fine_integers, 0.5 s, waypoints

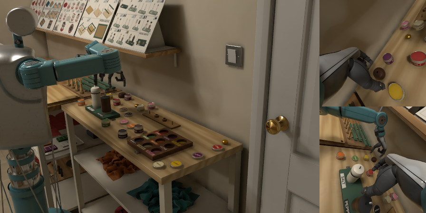R 467 53 187, -8 8 -99, 73 68 -1, 42, tips 15 8 124, 15 86 125, 6 43 71. L 664 241 85, -6 -14 -99, -90 43 0, 49, tips 15 -3 124, 15 -90 126, 6 -44 74. Base. Camera -211 -1596 656, 51 79 -34, 83 -55 -4
46688,5261,18661,-12121,-27804,-616,4192,1548,763,12424,1536,8593,12549,625,4315,7145,66388,24061,8489,16026,-25493,1230,4878,1524,-319,12449,1498,-9009,12579,647,-4386,7385,0,0,0

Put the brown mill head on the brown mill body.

49374,-13274,12966,-12529,-28721,80,4211,1549,727,12422,1540,8632,12548,624,4312,7458,69281,24152,5659,16032,-25497,1222,4838,1544,-333,12445,1575,-9075,12573,648,-4368,7339,-1,-1,0
